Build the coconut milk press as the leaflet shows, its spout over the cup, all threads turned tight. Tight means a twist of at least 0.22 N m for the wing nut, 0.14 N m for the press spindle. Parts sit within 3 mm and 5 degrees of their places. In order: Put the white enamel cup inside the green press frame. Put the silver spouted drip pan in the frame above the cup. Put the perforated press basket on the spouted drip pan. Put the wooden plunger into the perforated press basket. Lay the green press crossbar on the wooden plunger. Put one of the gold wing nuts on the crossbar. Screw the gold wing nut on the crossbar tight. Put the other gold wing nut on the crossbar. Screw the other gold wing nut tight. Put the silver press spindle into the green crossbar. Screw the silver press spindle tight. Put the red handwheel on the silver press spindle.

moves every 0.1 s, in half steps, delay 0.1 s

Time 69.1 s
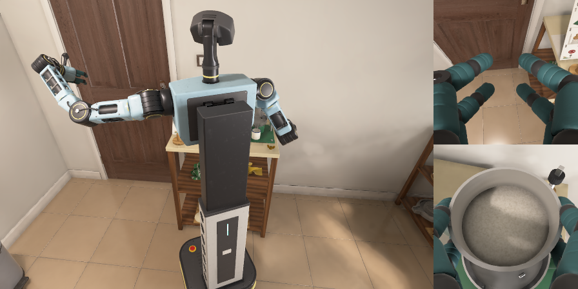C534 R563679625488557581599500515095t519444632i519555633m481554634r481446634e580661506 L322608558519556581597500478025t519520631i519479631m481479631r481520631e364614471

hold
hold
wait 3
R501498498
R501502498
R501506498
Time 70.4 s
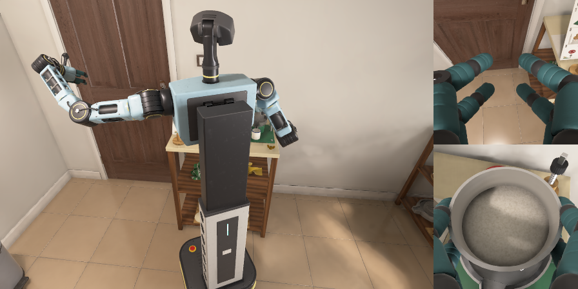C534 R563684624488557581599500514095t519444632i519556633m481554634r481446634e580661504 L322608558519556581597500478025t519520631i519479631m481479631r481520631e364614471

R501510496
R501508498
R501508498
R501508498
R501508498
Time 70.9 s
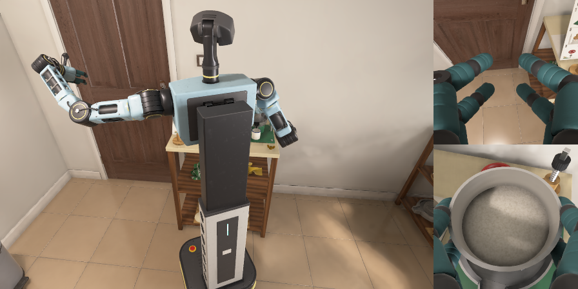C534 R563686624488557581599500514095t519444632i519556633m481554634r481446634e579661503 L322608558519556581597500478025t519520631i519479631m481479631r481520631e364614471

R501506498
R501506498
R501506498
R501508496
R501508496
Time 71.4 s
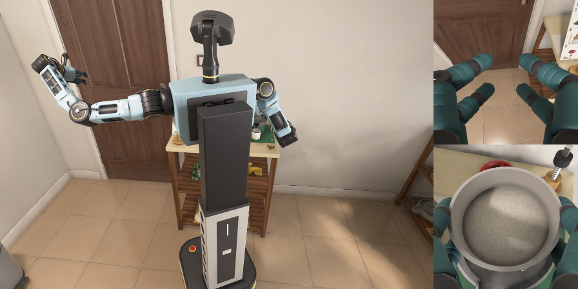C534 R563689624488557581599500515095t519444632i519556633m481554634r481446634e579661503 L322608558519556581597500478025t519520631i519479631m481479631r481520631e364614471

R501506496
R501502498
R501500498
hold
hold
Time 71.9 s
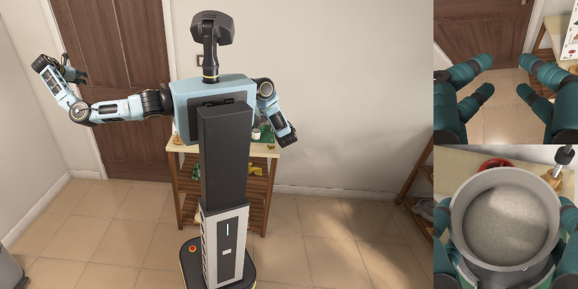C534 R563690624488557581599500515097t519444632i519556633m481554634r481446634e579661503 L322608558519556581597500478025t519520631i519479631m481479631r481520631e364614471

hold
R501500498t500518502i499472502m499473501r499527501
Rt500506501i500491501m500491501r500509501
Rt500499500i500501500m500501500r500499500
Rt500497500i500503500m500503500r500497500
Rt500496501i500504501m500502501r500497501
Ri500502501
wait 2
Ri500499501
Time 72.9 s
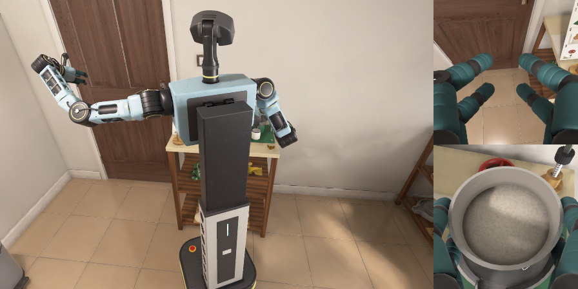C534 R563690624488557581599500515108t519438633i519562633m481557635r481442635e579661503 L322608558519556581597500478025t519520631i519479631m481479631r481520631e364614471

hold
R503496497
R503490491i500498501
R503482482
R506468471i500498501
R506454458i500499500
R503442447500498500500t500497499i500502498m500504498r500496498e510486457
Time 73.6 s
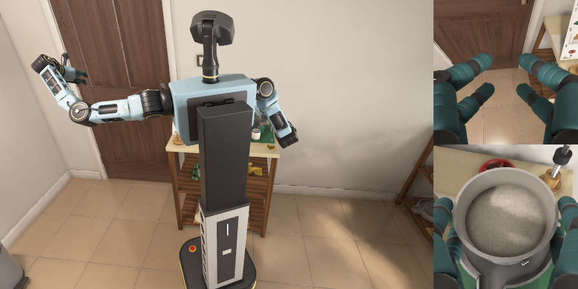C534 R564687621488557581599500514106t519439633i519561634m481557635r481442635e580660499 L322608558519556581597499478025t519520631i519479631m481479631r481520631e364614471

R494436443500494500500t500501498i500500497m500503496r500498496e512484455
R471438444500488500500t500508499i500493498m500496497r500504497
R443446450500480500500t500509499i500492499m500494498r500506498
R409458460500470500500t500510499i500490499m500491499r500509499
R381470471500462500500t500510499i500490499m500490499r500510499
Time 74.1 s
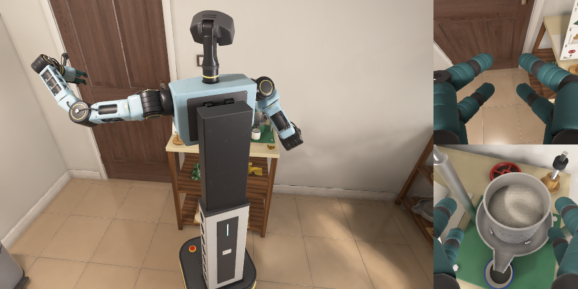C534 R558674610483557580598500521093t519446632i519555632m481555632r481445632e582657492 L322608558519556581597500478025t519520631i519479631m481479631r481520631e364614471

R362480476500458500500t500511500i500489500m500489500r500511500
R354486479501456502500t500512500i500488500m500489500r500511500
R351494477501458502500t500512500i500488500m500488500r500512500e499512546
R353504475499458502500t500511500i500489500m500489500r500512500e489516549
R352516473499462502500t500505500i500495500m500490500r500510500e476522547
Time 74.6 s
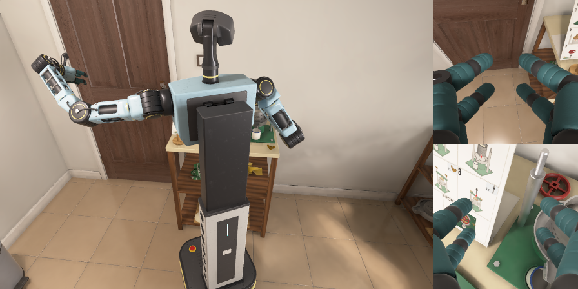C534 R529671605461557572588499548060t519463631i519539631m481539631r481460631e583658499 L322608558519556581597500478025t519520631i519479631m481479631r481520631e364614471

R354528470500464500500t500504500i500495500m500495500r500505500e467526545
R354536470500466500500e457528544
R354538470500466500500t500507499i500490499m500492499r500508499e450530544
R354540470501464502500t500502499i500497499m500496499r500504499e445528546
R355542468499464502500t500499500i500499500m500499500r500501500
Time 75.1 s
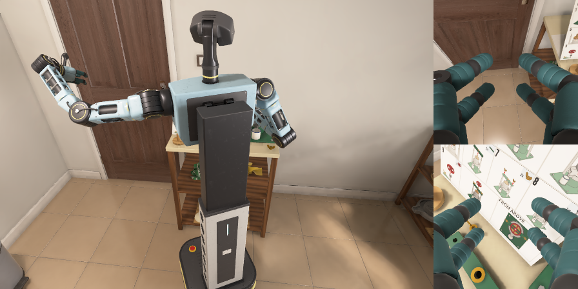C534 R498677599445557561574499567044t519470631i519531631m481530631r481470631e574664508 L322608558519556581597500478025t519520631i519479631m481479631r481520631e364614471

R355544468499462502500t500498500
R355544470498460501500t500499501
R355546470500458500500e435514561
R360546471500458500500m500501500e430510560
R369542472501460502500
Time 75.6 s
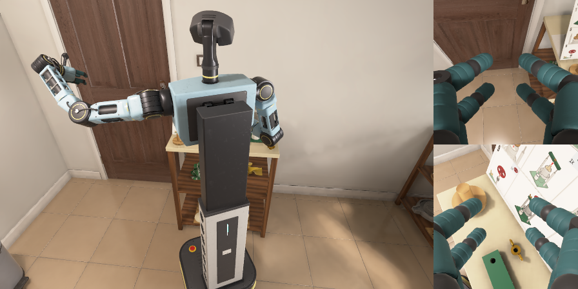C534 R468687593431558544553500585046t519469631i519531631m481531631r481469631e560668519 L322608558519556581597500478025t519520631i519479631m481479631r481520631e364614471

R384536474501464502500
R410528479501472502500
R439520485500480500500
R466510489500488500500
hold
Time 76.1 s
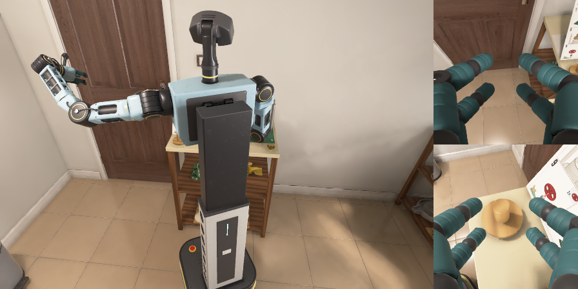C534 R447694588423557529535500594046t519469631i519531631m481531631r481469631e551668527 L322608558519556581597500478025t519520631i519479631m481479631r481520631e364614471

hold
hold
R502500499
hold
R498502501
R495506504
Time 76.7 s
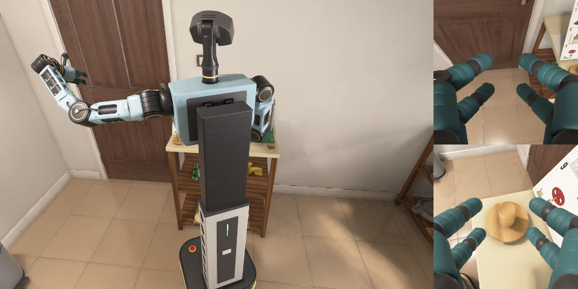C534 R445694588423557527533500594046t519469631i519531631m481531631r481469631e550668528 L322608558519556581597499478025t519520631i519479631m481479631r481520631e364614471

R487516506
R480526510
R471536515
R465546517
R461548516
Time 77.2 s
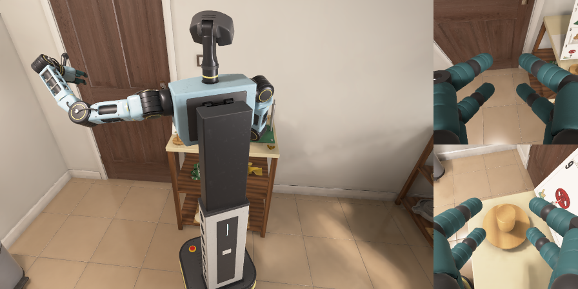C534 R440700590423557527533500594046t519469631i519531631m481531631r481469631e545667530 L322608558519556581597500478025t519520631i519479631m481479631r481520631e364614471

R463548515e451494510
R468542512t500501500i500499500m500499500r500501500
R473534508
R481526506t500505500i500495500m500495500r500505500
R487518504t500505500i500495500m500495500r500505500
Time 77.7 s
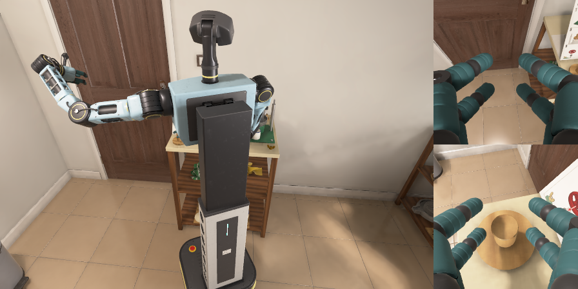C534 R433709593423557527533500594044t519470631i519530631m481530631r481470631e537666532 L322608558519556581597500478025t519520631i519479631m481479631r481520631e364614471

Rt500505500i500495500m500495500r500505500
R498504501t500504499i500495499m500495499r500505499
Rt500501500i500499500m500499500r500501500
Ri500499500m500499500r500501500
Rt500504500i500496500m500496500r500504500
Rt500505500m500495500r500505500
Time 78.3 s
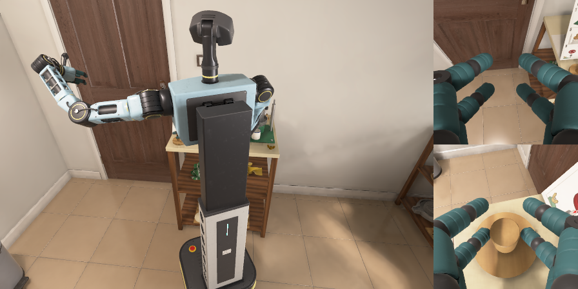C534 R432710593423557527533500594034t519475631i519525631m481525631r481475631e535666533 L322608558519556581597499478025t519520631i519479631m481479631r481520631e364614471

Rt500505500i500495500m500495500r500505500
Rt500501500i500498500m500498500r500502500
Rt500503499i500494499m500493498r500507498
Rt500506498i500490497m500488496r500512496
Rt500506498m500488496r500513496
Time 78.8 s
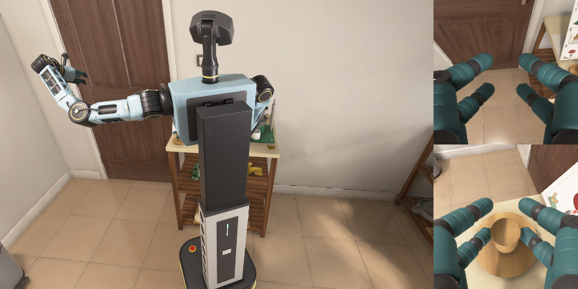C534 R432710593423557527533500594022t519481631i519519631m481522631r481478631e535666533 L322608558519556581597499478025t519520631i519479631m481479631r481520631e364614471

Rr500512496
Rt500496501i500506502m500498500r500503500
Ri500507503m500497500
Rr500504500
Rm500495500r500505500
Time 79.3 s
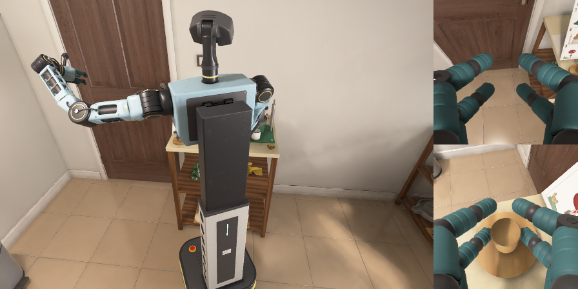C534 R432710593423557527533500594019t519482630i519517630m481522631r481478631e535666533 L322608558519556581597500478025t519520631i519479631m481479631r481520631e364614471

Rt500500501r500506500
Rm500494500r500506499
R504500499m500494499r500507499
R504500501m500493499r500507498
Rm500493498r500508498
Rm500492498
Rr500509497
Rm500492497r500510497
Rr500510496
R504498499m500491497r500511496
R504492499m500491497
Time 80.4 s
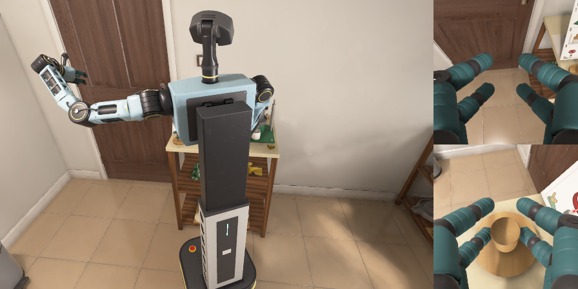C534 R432710593423557527533500594021t519481631i519519631m481521632r481478632e535666533 L322608558519556581597499478025t519520631i519479631m481479631r481520631e364614471

R504484499m500490497r500512496
R510468499500502500500
R520452503500506500500m500489496r500512496
R539436505498510501500
R560424512501514502500m500488496r500513496
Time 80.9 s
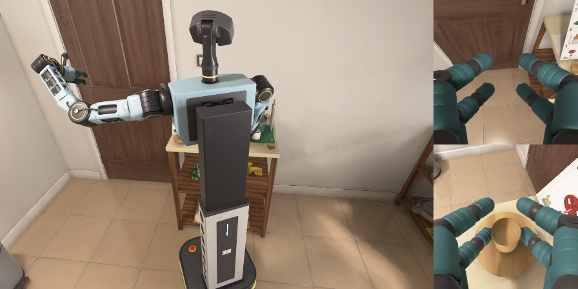C534 R435704594424558529536500593021t519481631i519519631m481522631r481479631e538666532 L322608558519556581597499477025t519520631i519479631m481479631r481520631e364614471

R585418519501518502500e553510476
R602414522501522502500m500487496r500514496e559508472
R616412524500526500500e561506474
R621412527500528500500m500486496e562502477
R623414528500528500500r500515496e559498480
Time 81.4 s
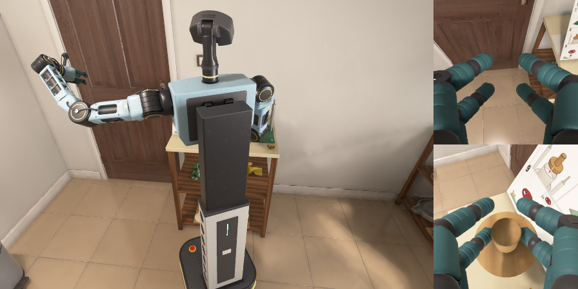C534 R455686599429557541550500587021t519481631i519519631m481521631r481479631e551668526 L322608558519556581597499477025t519520631i519479631m481479631r481520631e364614471

R624416532500530500500r500515495e554494484
R626420531500530500500m500485496e550492485
R627424533500532500500m500485495r500516495e547492488
R627424533500534500500m500484495e543492489
R629426535500536500500e538490495
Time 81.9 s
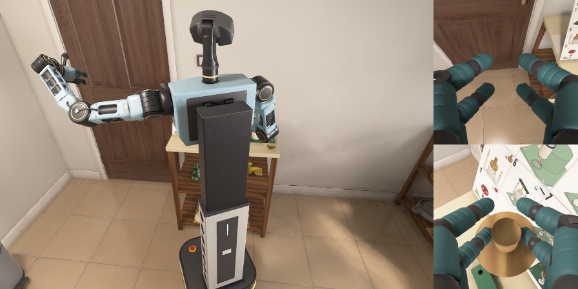C534 R481670606439557555568501574021t519481631i519519631m481522632r481479632e562667523 L322608558519556581597499477025t519520631i519479631m481479631r481520631e364614471

R629426535500536500500m500483495r500516494e535488498
R629426535502536499500m500483494r500517494e532488503
R629426535502536499500m500482494e528486509
R630428537500536500500e525486515
R630426537500536500500r500518494e523484520
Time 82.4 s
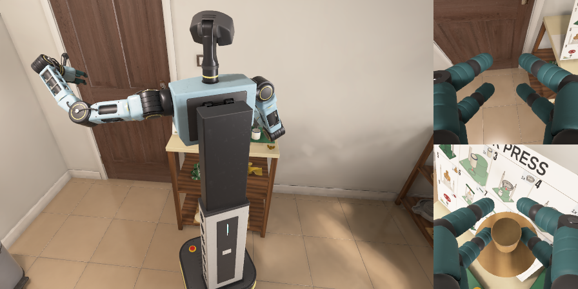C534 R508655614455557568584501555021t519481631i519519631m481521632r481479632e570664523 L322608558519556581597499477025t519520631i519479631m481479631r481520631e364614471

R630426537500536500500m500481494e523482527
R631426534501536498500m500481493r500518493e522480531
R629428535499536498500r500519493e521478536
R627440533500534500500m500480493e519478530
R622460531500532500500e518482518
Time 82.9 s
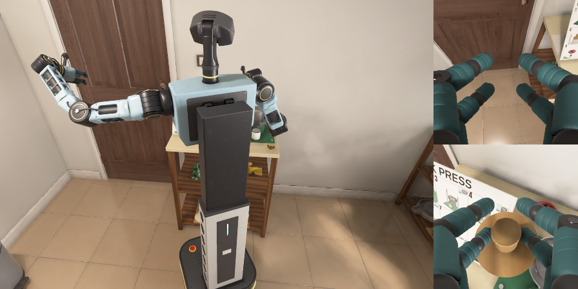C534 R534640622473558577595500532021t519481631i519519631m481521632r481479632e574660529 L322608558519556581597499478025t519520631i519479631m481479631r481520631e364614471

R611496523500528500500e515494494
R601532518500524500500m500479492r500520492e509506468
R589574511502518499500e502518443
R579604506502512499500r500521492e495524426
R567614501499508498500m500478492e491522428
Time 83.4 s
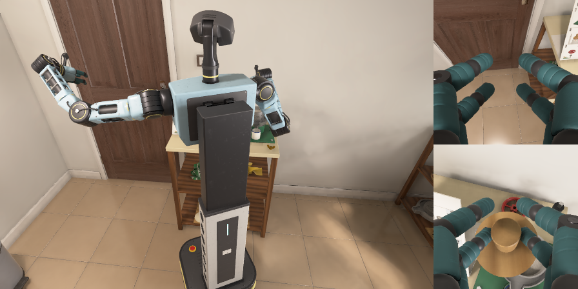C534 R554648627485557581598501518021t519481631i519519631m481521632r481479632e576661522 L322608558519556581597499477025t519520631i519479631m481479631r481520631e364614471

R558608499499506498500
R546584499500506500500r500521492
R532560497m500477491r500522491
R518534497
R510516497
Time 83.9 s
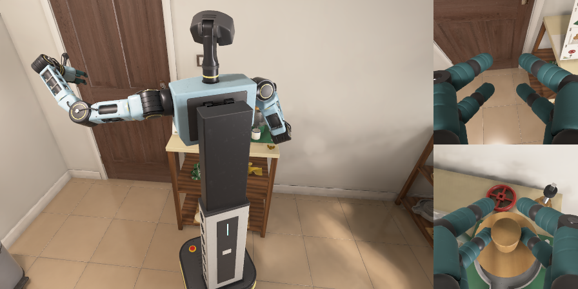C534 R563665627488557581599501515021t519481631i519519631m481521632r481479632e575664512 L322608558519556581597500478025t519520631i519479631m481479631r481520631e364614471

hold
Rm500476491r500523491
Rm500476490r500523490
hold
Rr500524490
R500500500499500498500m500475490
R501504502
R499506502m500475489r500524489
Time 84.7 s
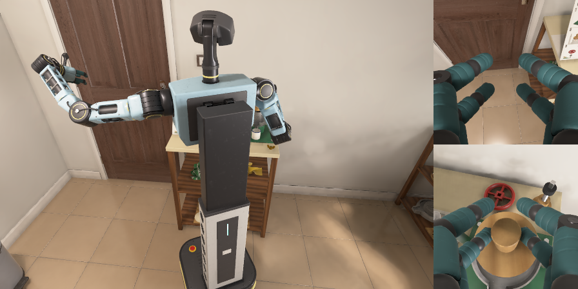C534 R563665627488558581599500514021t519481631i519519631m481521632r481479631e575664512 L322608558519556581597500478025t519520631i519479631m481479631r481520631e364614471

R501508502499500498500m500474489r500525489
R500510500
R501510498
R501510498
R501508498m500473489
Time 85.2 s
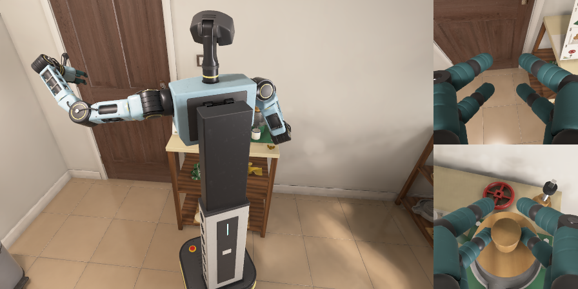C534 R563667627489558581599499514021t519481631i519519631m481521632r481479631e574664512 L322608558519556581597500478025t519520631i519479631m481479631r481520631e364614471

R502510499m500473488r500526488
R502512499
R501512498
R501512498m500472488r500527488
R501512498
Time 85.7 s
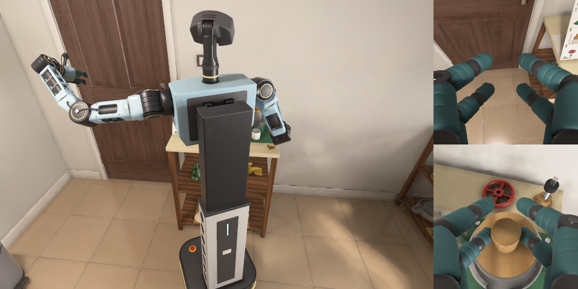C534 R563670628489558581599499514021t519481631i519519631m481521631r481479631e574664511 L322608558519556581597500478025t519520631i519479631m481479631r481520631e364614471

R503512497m500472487
R503512497
R503512497m500471487r500528487
R501514498
R502512499
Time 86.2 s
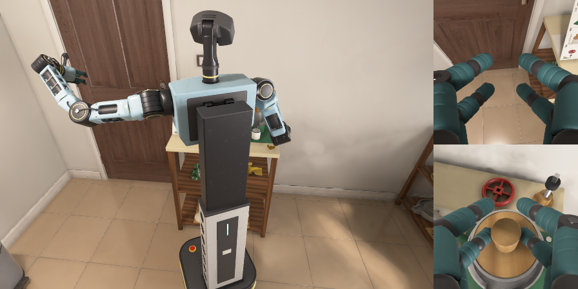C534 R563673627489558581599499514021t519481631i519519631m481521631r481479631e574664510 L322608558519556581597500478025t519520631i519479631m481479631r481520631e364614471

R502510499m500471486
Rm500470486
hold
Rr500529486
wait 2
Rt500488500i500512500m500480490r500519490
Rt500485500i500515500m500485492r500514492
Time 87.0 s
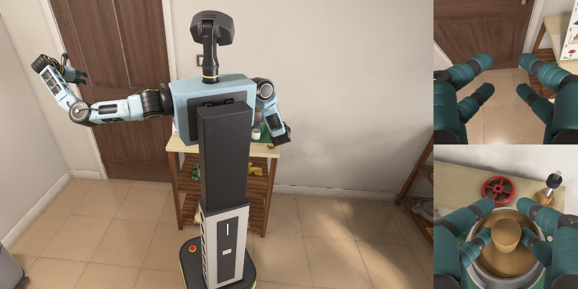C534 R563674628489558581599499514022t519481631i519519631m481521631r481479631e574664510 L322608558519556581597500478025t519520631i519479631m481479631r481520631e364614471

Rm500487492r500511492
R501500498m500490494r500510494
Rm500492495r500508495
Rm500495497r500506497
Rm500497498r500504498
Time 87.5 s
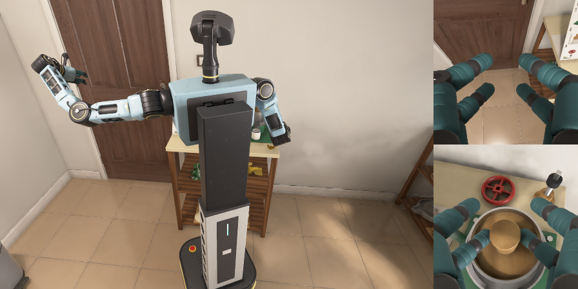C534 R563674628489558581599499514050t519466631i519533631m481521628r481478628e574664510 L322608558519556581597500478025t519520631i519479631m481479631r481520631e364614471

Rm500499500r500502500
Rm500501501r500500501
Rm500503501r500498501
Rm500505502r500497502
Rm500506502r500494502
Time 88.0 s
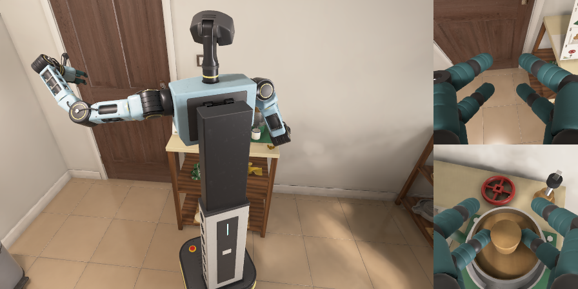C534 R563674627489558581599499514051t519466631i519533631m481524629r481476629e574664510 L322608558519556581597500478025t519520631i519479631m481479631r481520631e364614471

Rm500508502r500492502
Rm500507501r500492501
R503498497
R502494493
R504486486e496502495
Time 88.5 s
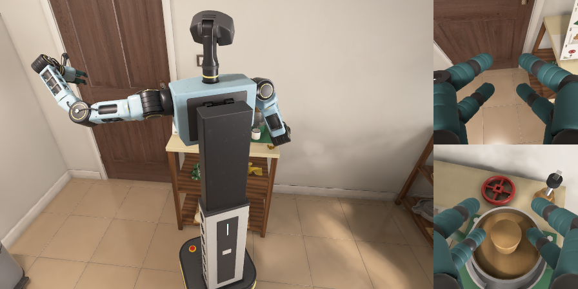C534 R563674627489558581599499514051t519466631i519533631m481532631r481468631e574664510 L322608558519556581597499478025t519520631i519479631m481479631r481520631e364614471

R506476477
R507462467
R507448454
R502446445498496499500
R492452438494492495500
